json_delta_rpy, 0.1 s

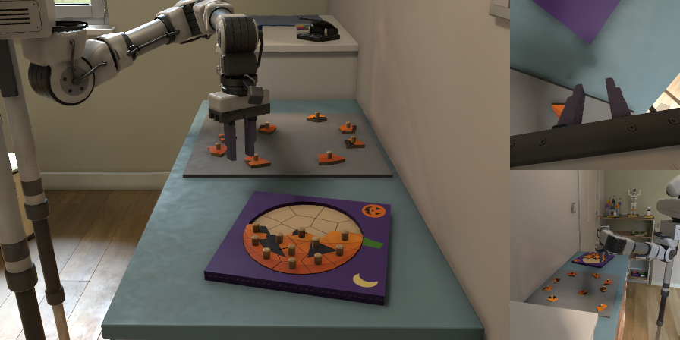R 569 -217 862, 0 -1 -100, -94 -34 0, 32. Base. Camera 342 -1174 1229, 24 89 -38, 96 -26 -1

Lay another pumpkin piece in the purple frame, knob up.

{"arm": {"position": {"x": 2.6, "y": 23.4, "z": 0.0}, "rotation": {"roll": 0.3, "pitch": 0.1, "yaw": -0.7}}}
